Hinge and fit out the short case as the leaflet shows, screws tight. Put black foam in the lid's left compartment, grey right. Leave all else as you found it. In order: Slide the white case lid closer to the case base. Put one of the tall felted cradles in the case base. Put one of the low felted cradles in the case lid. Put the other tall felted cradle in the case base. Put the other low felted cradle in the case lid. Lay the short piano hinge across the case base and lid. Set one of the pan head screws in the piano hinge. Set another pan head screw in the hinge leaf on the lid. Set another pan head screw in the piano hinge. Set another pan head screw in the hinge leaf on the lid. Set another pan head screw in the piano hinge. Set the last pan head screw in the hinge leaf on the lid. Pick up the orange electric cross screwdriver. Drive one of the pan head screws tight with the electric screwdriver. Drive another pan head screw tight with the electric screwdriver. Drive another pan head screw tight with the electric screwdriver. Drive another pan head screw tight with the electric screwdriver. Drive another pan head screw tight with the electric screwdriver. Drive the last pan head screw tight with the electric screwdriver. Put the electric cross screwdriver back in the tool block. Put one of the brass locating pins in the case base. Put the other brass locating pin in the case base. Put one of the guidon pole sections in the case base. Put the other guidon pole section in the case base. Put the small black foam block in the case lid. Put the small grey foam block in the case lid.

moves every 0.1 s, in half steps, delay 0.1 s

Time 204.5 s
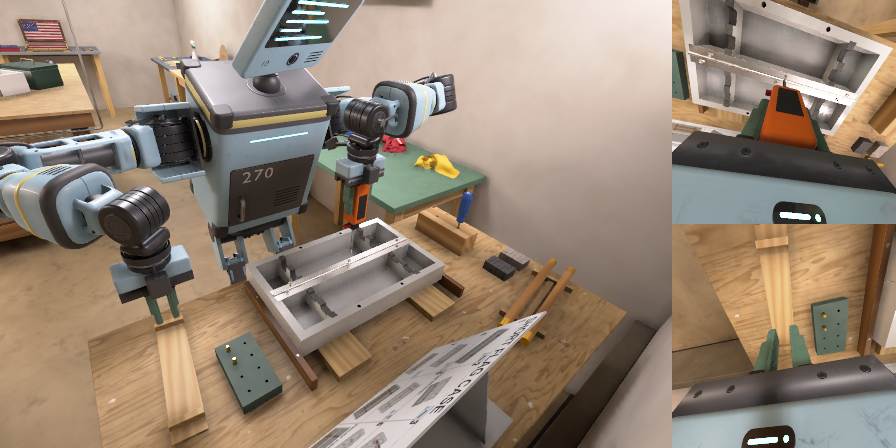C532 R431624356500600500580500560017e357569378 L519600422500600500578500562042e569543480

L493498468500506500500
L499514485500504500500
L501514496
L500506500
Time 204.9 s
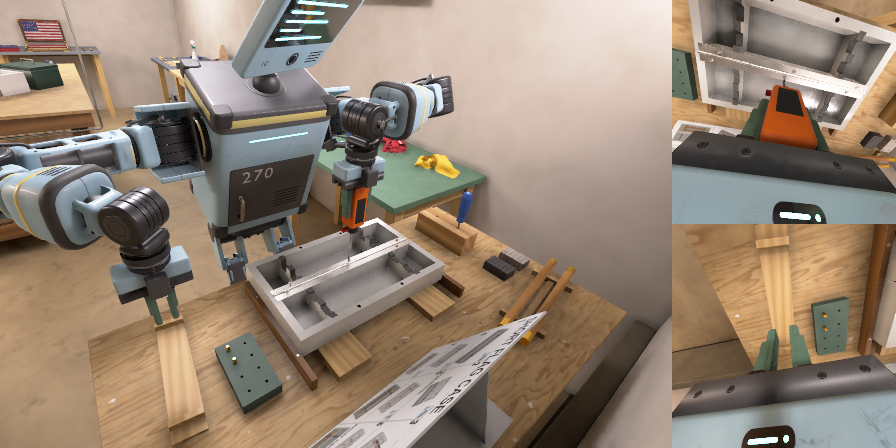C532 R431624355500600500580500560017e357569378 L518601417500600500580500559042e567544477

L500502500
hold
hold
hold
L499500502
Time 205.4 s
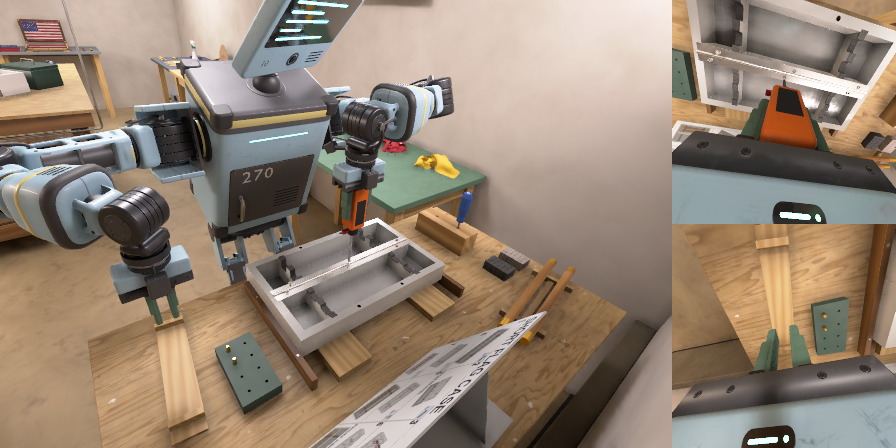C532 R431624356500600500580500560017e357569378 L518602417501600500580500559042e568544477

L497502501
L497506501
L497508501
L500506500
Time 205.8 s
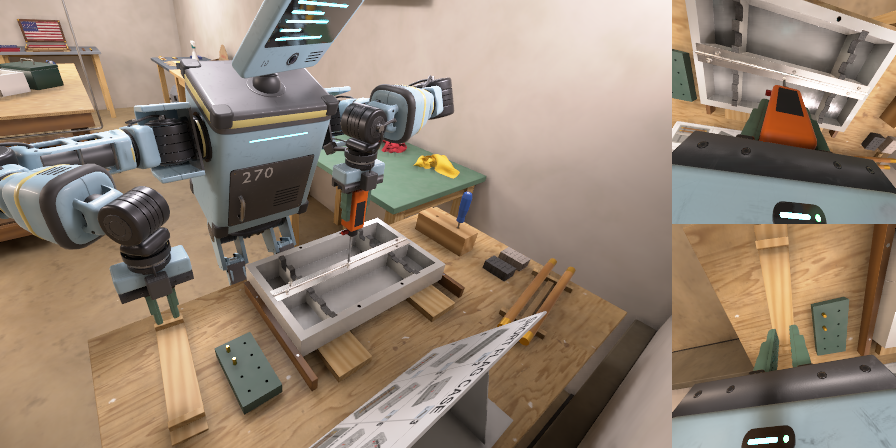C532 R431624356500600500580500560017e357569378 L518603417501600500580500559042e568545477

hold
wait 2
L500500500
L500506500
L500512500
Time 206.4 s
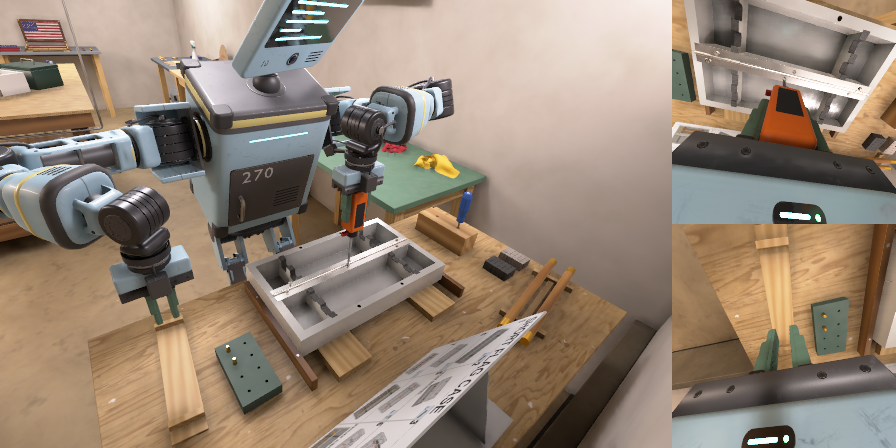C532 R431624356500600500580500560017e357569378 L518604417500600500580500559042e568546477

L500512500
L500516500
L500518500
hold
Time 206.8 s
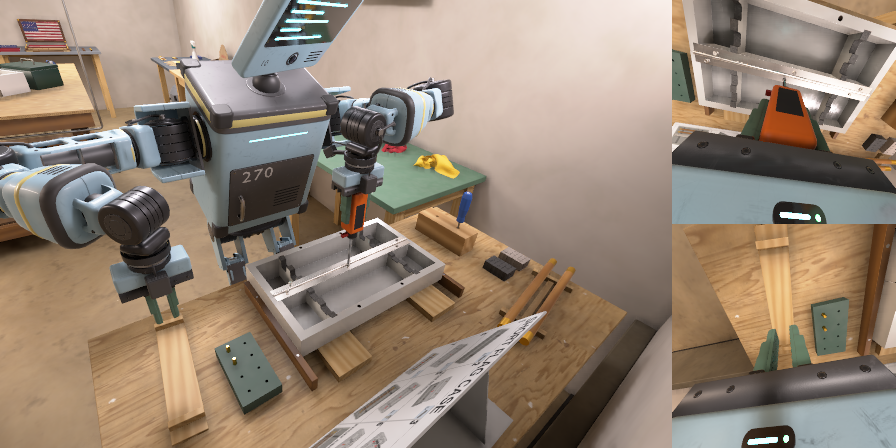C532 R431624356500600500580500560017e357569378 L518604417501600500580500560042e568546476

L500518500
L500518500
L500518500
hold
